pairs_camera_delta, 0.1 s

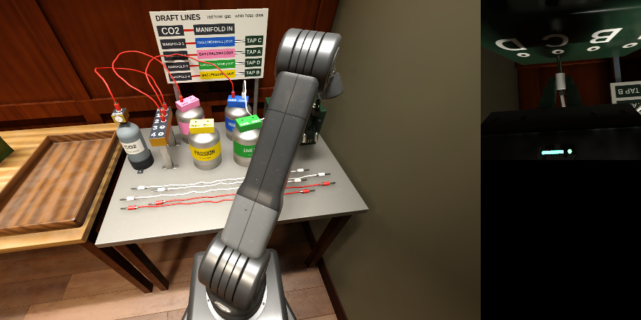R 281 -307 929, -12 -25 96, -99 10 -10, 15. Base. Head -2 45. Camera 697, 0 -71 -71

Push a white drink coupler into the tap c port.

position x=+1 y=+5 z=+5 rotation rx=+0.2 ry=-0.2 rz=+0.2 grip=-15 | base forward=+0 left=+0 turn_left=+0.0
